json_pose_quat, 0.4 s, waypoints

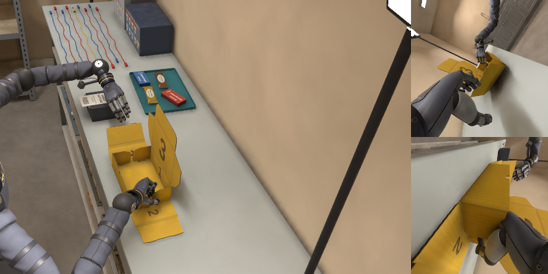R 609 -139 28, 80 0 -59, 0 100 0, 0, tips 12 35 107, 20 49 107, 7 45 58, -10 43 56, -22 42 50. L 584 266 102, 36 -44 -83, 18 90 -40, 70, tips 15 -4 125, 21 -90 126, 4 -90 125, -13 -90 122, -27 -88 109. Base. Camera 215 -1194 1260, 36 68 -64, 92 -39 10
{"right": {"position": [0.609, -0.139, 0.028], "rotation": [0.451, 0.001, 0.893, 0.002], "gripper": 0.000, "thumb": [0.012, 0.035, 0.107], "index": [0.020, 0.049, 0.107], "middle": [0.007, 0.045, 0.058], "ring": [-0.010, 0.043, 0.056], "little": [-0.022, 0.042, 0.050]}, "left": {"position": [0.584, 0.266, 0.102], "rotation": [0.197, 0.049, 0.955, -0.218], "gripper": 0.070, "thumb": [0.015, -0.004, 0.125], "index": [0.021, -0.090, 0.126], "middle": [0.004, -0.090, 0.125], "ring": [-0.013, -0.090, 0.122], "little": [-0.027, -0.088, 0.109]}, "base": [0.000, 0.000, 0.000]}

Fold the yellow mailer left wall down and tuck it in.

{"right": {"position": [0.613, -0.140, 0.011], "rotation": [0.447, 0.001, 0.895, 0.000], "thumb": [0.020, 0.055, 0.096], "index": [0.023, 0.036, 0.096], "middle": [0.006, 0.045, 0.063], "little": [-0.021, 0.041, 0.052]}, "left": {"position": [0.600, 0.229, 0.075], "rotation": [0.209, 0.051, 0.939, -0.268], "gripper": 0.071, "index": [0.021, -0.091, 0.126], "little": [-0.027, -0.091, 0.108]}, "base": [0.000, 0.000, 0.001]}
